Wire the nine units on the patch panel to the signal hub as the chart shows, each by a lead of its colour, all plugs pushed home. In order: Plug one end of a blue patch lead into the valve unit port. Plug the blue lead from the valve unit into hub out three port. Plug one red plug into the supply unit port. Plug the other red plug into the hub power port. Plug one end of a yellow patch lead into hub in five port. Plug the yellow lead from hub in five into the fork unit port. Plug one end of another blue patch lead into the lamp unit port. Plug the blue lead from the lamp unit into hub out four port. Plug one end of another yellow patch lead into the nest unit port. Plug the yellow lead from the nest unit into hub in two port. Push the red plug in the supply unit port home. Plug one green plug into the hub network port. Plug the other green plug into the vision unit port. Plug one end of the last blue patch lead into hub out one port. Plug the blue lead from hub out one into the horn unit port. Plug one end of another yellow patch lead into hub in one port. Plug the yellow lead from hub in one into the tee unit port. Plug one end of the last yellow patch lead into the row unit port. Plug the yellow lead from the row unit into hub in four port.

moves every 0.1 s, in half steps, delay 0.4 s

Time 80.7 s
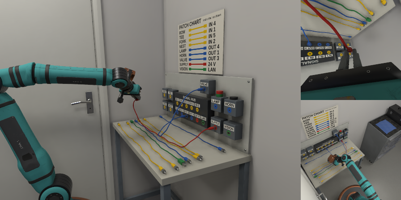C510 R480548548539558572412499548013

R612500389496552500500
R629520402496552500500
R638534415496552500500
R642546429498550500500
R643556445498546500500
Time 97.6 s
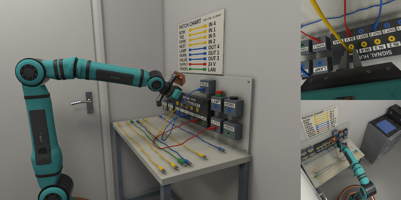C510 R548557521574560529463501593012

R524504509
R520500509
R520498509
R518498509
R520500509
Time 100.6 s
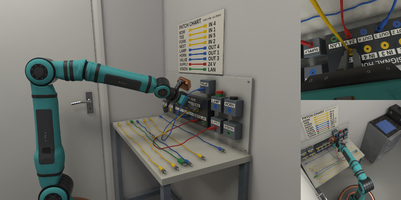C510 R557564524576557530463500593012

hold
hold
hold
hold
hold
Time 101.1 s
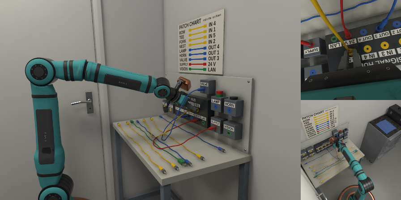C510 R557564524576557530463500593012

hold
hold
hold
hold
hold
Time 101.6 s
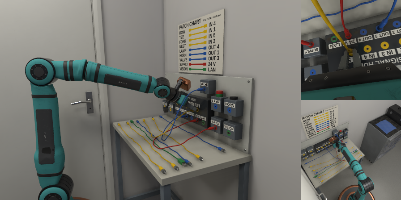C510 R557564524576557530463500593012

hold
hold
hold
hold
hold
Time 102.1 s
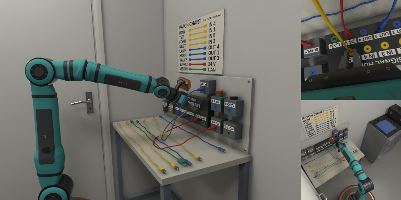C510 R557564524576557530463500593012

hold
hold
hold
hold
hold
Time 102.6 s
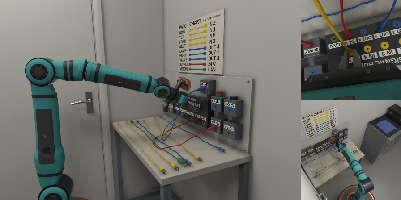C510 R557564524576557530463500593012

hold
hold
hold
hold
hold
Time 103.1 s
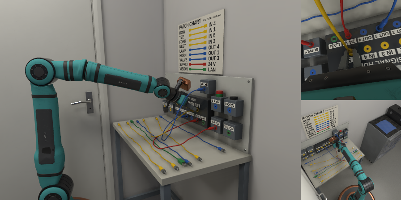C510 R557564524576557530463500593012

hold
hold
hold
hold
hold
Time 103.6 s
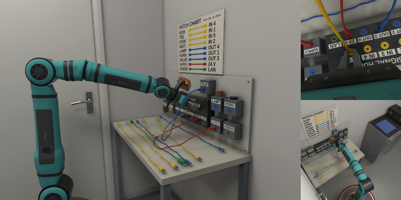C510 R557564524576557530463500593012

hold
hold
hold
hold
hold
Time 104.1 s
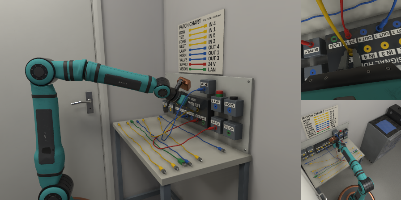C510 R557564524576557530463500593012

hold
hold
hold
hold
hold
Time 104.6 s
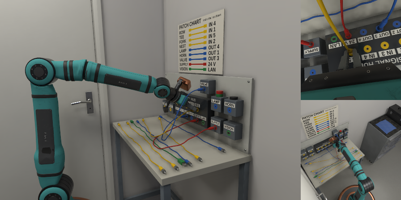C510 R557564524576557530463500593012

hold
hold
hold
hold
hold
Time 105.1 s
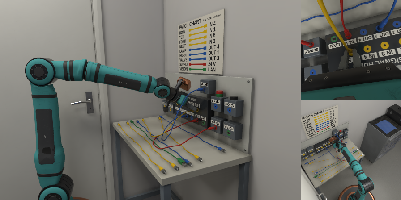C510 R557564524576557530463500593012

hold
hold
hold
R494498498500500502515
R494498498500500502510
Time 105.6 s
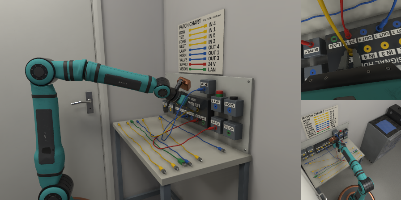C510 R557564524576557530463500593012

hold
hold
R486488495
R467472488
R441448479
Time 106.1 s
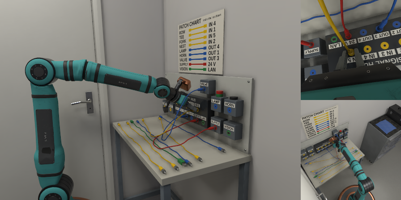C510 R557564524576558530463500593022

R417422470
R404402465
R398388463
R396384467
R391386479
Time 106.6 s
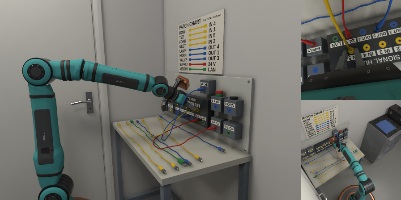C510 R552560522576558530463500593022

R390404503500496500500
R390434531500486500500
R399470557500474500510
R410500576500460500500
R419522590500452500500
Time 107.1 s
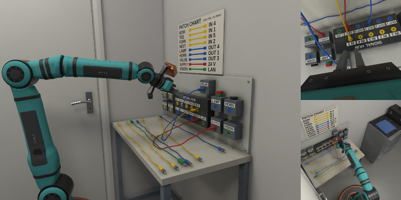C510 R533540516576558530463500593022

R423540604500446502500
R426554617500444502500
R426564624502444502500
R427572631502444500500
R427574631502444500500
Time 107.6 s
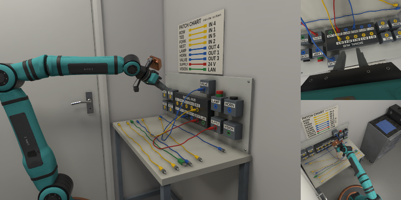C510 R516536527569558544446500584032

R432574627502442500500
R438572621502442502500
R442572619502442502500
R446576617500444502500
R450580620500448502500
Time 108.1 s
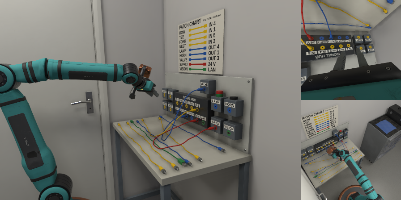C510 R502549550549558565420500561032

R454586624500450500500
R458592626502450500500
R462598628502448502500
R468596621502450502500
R475588607502452502500
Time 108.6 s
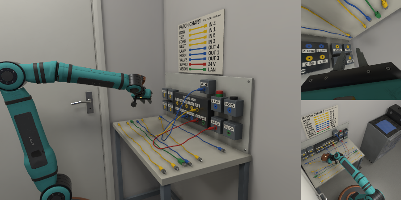C510 R492563572524559577404500530032

R482572585502460500500
R487552561500470500500
R492534542500480500500
R495520524500488502500
R497512514
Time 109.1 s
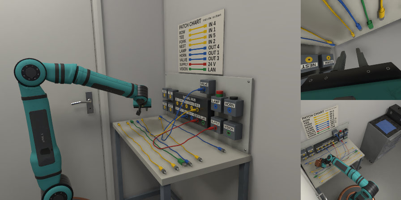C510 R485580595499559581400499499032

hold
R498500502500498500500
hold
hold
hold
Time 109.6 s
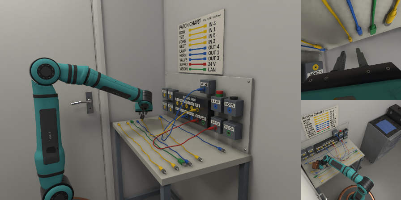C510 R484586602489559580401499487032

hold
hold
R500500498
hold
hold
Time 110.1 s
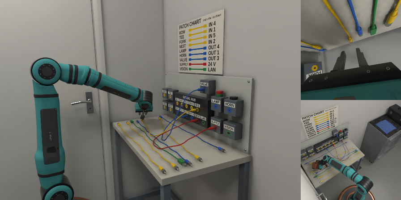C510 R484586602488559580401499487032

R498498498
hold
hold
hold
hold
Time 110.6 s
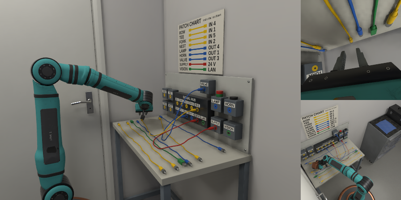C510 R484587602488559580401499487032

hold
hold
hold
hold
hold
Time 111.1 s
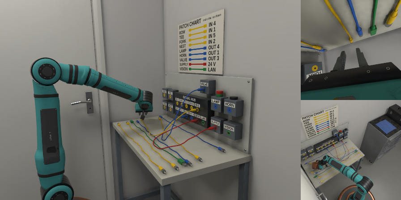C510 R484587602488559580401499487032

hold
hold
hold
hold
hold
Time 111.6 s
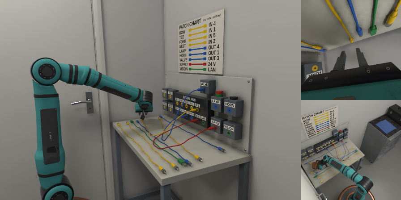C510 R484587602488559580401499487032

hold
hold
hold
hold
hold
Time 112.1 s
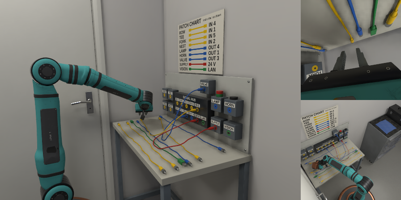C510 R484587602488559580401499487032

hold
hold
hold
hold
hold
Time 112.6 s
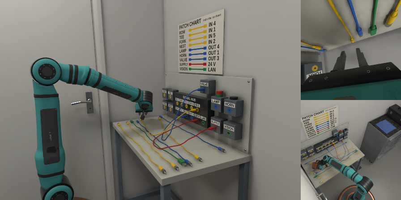C510 R484587602488559580401499487032

hold
hold
hold
hold
hold
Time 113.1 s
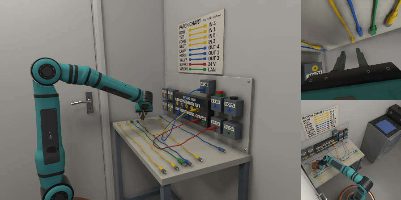C510 R484587602488559580401499487032

hold
hold
hold
hold
hold
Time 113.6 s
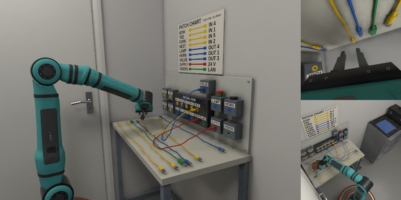C510 R484587602488559580401499487032

hold
hold
hold
hold
hold
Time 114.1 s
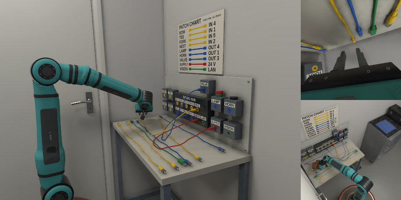C510 R484587602488559580401499487032

hold
hold
hold
hold
hold
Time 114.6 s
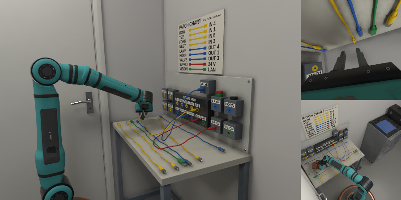C510 R484587602488559580401499487032

hold
hold
hold
hold
hold
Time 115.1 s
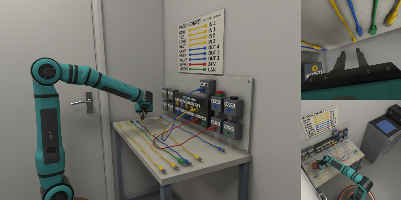C510 R484587602488559580401499487032

hold
hold
hold
hold
hold
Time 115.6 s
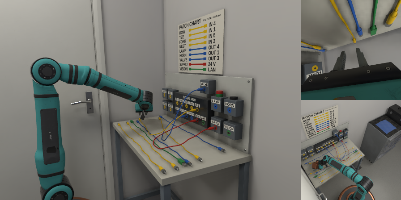C510 R484587602488559580401499487032

hold
R487502515
R476510533502498498500
R465524552
R461536562502496498500
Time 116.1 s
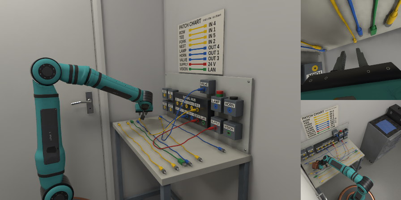C510 R484587602488559580401499487032

R469542553
R478542539
R489536521
R496530510
R498524504
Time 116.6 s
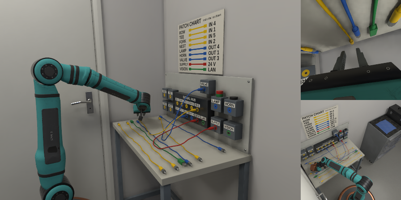C510 R479591610488558580401500485032

R498518500
hold
R498504498
hold
hold
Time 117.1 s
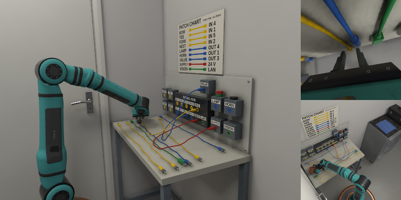C510 R478597613487558580401500485032

R500498498500500500468
hold
hold
R498498500
hold
hold
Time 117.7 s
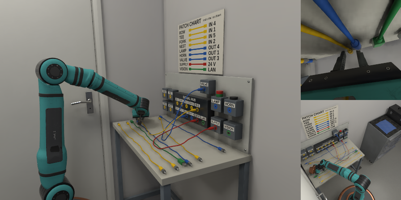C510 R477598613487558580401500485020

hold
hold
R501474484
R503452472500502500500
R510430466500510500500
R515424471500520500500
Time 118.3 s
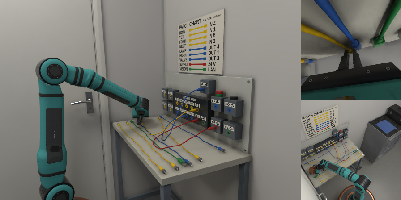C510 R477598613487558580401500485013

R521428483500534500500
R524438491500544500500
R524444497500552500500
R526446501500554498500
R526446503500556498500
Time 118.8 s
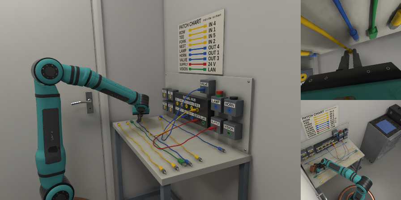C510 R479589609492558581400499490013

R528446503500556498500
R528448503500556500500
R528448501500556500500
R526454501500552498500
R524456503500550498500
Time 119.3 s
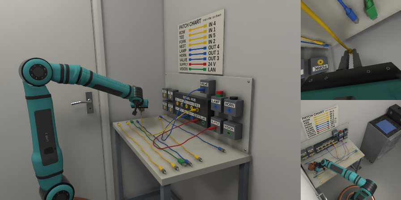C510 R484579609517559579402499522012

R522462503500546498500
R520466503502544498500
R520472503502542498500
R520474501502542498500
R522476501500544500500
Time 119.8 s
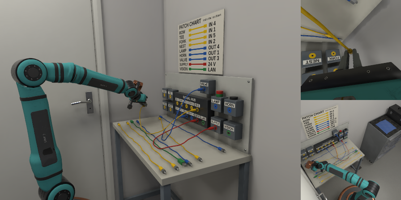C510 R489571609543560568416499554012

R532478502500546500500
R554480507500550498500
R574492512500550498500
R583512514500546498500
R579526514500538498500
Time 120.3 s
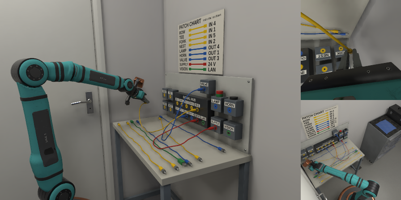C510 R493567610559560554433499574012

R562530509500528498500
R542524506500518498500
R524514501
R514508501500506500500
hold
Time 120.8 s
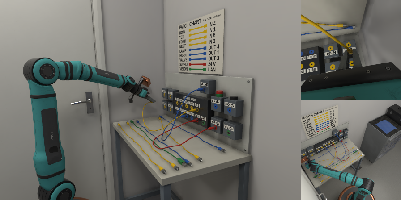C510 R506568613572560535457500590012

hold
hold
hold
R510516502
R520532507
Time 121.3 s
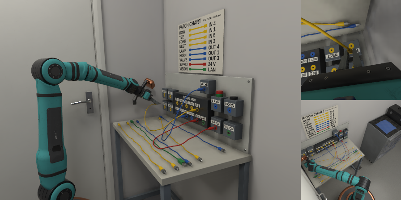C510 R511571614575559530463500593012

R528544509
R531544512
R530530509
R528518509
R526506507
R522500507
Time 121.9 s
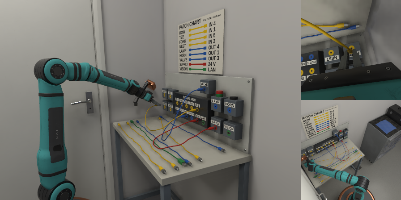C510 R514576615575560530463500593012

R520496505
R520498505
R522498505
R522498507
R520498505
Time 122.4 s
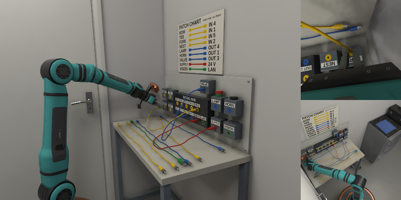C510 R518579617574560530463500593012

hold
hold
hold
R508498502
R504498500
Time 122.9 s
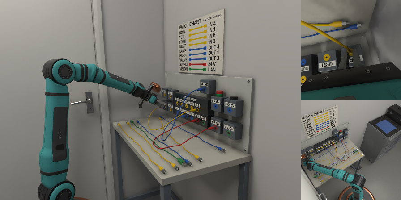C510 R520579618574561529463500593012

R500498498
R496498496502500498500
R496498496
hold
hold
R496498496500500500514
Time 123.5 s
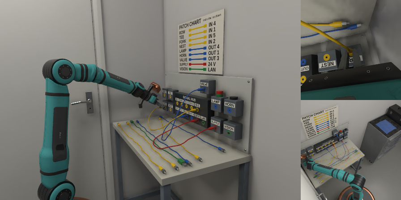C510 R520579618574560529463500593012

R496498496500500500510
hold
hold
R498494498
R490474494
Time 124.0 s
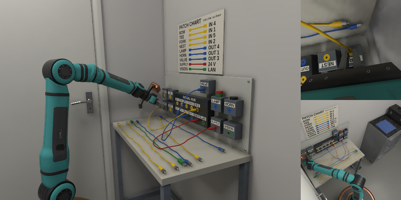C510 R520579618575560530463500593024

R481446487
R479410471500506500500
R486382455500510500500
R501366440500516500500
R513362431500518498500
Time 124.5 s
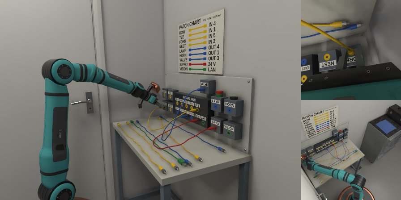C510 R519577617574560530463500593022

R522360423500520498500
R524364415500520498500
R527372405500520498500
R531382393502520498500
R536398382502520496500
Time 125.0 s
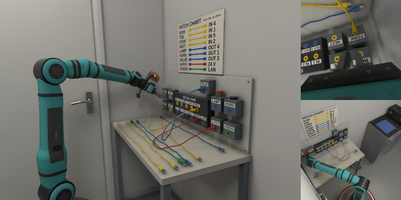C510 R519554607577559523471500596022

R540414370500522496485
R543432360500524496500
R545448352500526498500
R546466348500526498500
R546480346500524498500
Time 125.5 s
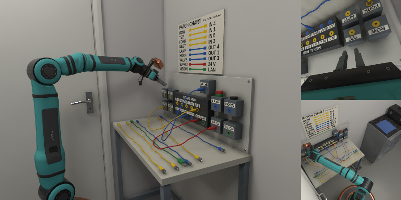C510 R526533588580558514483499599017

R546488344500524496500
R546494344500522496500
R548498344500522498500
R548498344500520498500
R548498344500520498500
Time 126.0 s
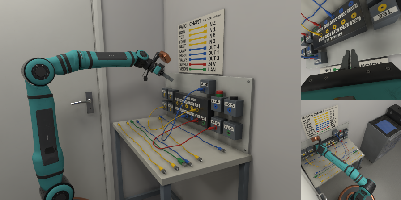C510 R535526561582557502499499600005

R548498344498520498500
R546498344498520498500
R546498344500520498500
R546498344500520498500
R546498344500520498500
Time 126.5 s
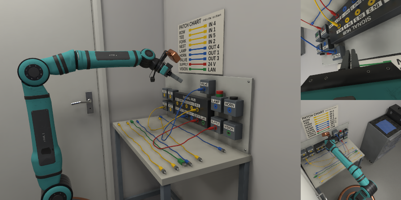C510 R544526532582556492512498599005

R548498344500520498500
R548500344498520496500
R548504344498522496500
R546510346498524496500
R545524350500526498500
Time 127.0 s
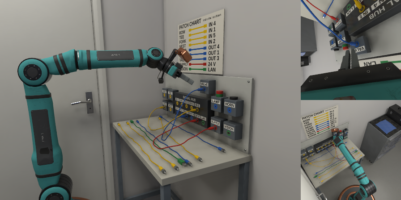C510 R554526504581556482524498597005

R543542356500528498500
R538570370500522498500
R534594386
R524618411
R517634435
